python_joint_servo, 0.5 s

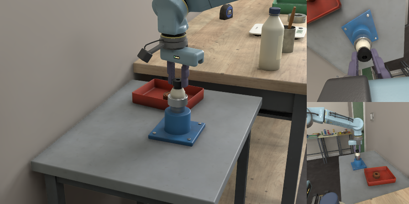R joints -31 39 -20 72 -12 85 91, 623 196 149, 0 -1 -100, -97 26 0, 28. Torso joints 457. Camera 262 1191 555, 35 -84 -41, -92 -38 -1
arm.servo_j([-0.534, 0.682, -0.354, 1.258, -0.206, 1.479, 1.583])
arm.gripper.move(0.028)
torso.move(0.457)

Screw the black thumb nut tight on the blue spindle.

arm.servo_j([-0.582, 0.680, -0.445, 1.283, -0.144, 1.468, 1.877])
arm.gripper.move(0.000)
